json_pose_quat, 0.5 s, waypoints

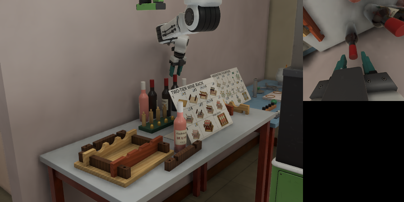R 851 -493 242, 33 -10 -94, 28 96 0, 47. Base. Camera -352 1036 619, 65 -71 -27, -74 -67 -3
{"arm": {"position": [0.851, -0.493, 0.242], "rotation": [0.172, 0.137, 0.975, -0.025], "gripper": 0.047}, "base": [0.000, 0.000, 0.000]}

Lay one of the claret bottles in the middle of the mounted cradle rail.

{"arm": {"position": [0.851, -0.493, 0.221], "rotation": [0.173, 0.137, 0.975, -0.025]}}
